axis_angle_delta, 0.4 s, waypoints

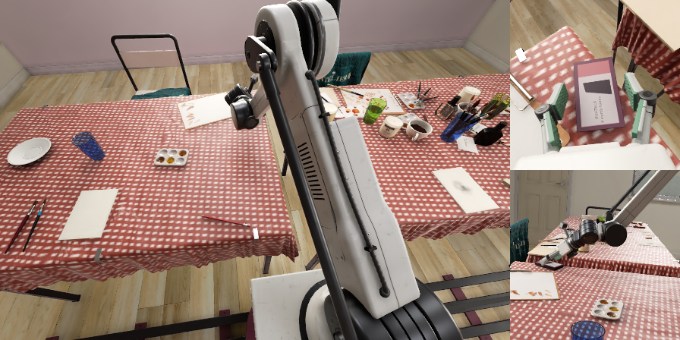R 914 76 30, 68 -36 -65, -46 -89 0, 82. Camera 54 190 670, 59 -8 -80, -13 -99 0

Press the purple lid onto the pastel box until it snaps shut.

position: -4.3 2.3 8.7; gripper: 12.6
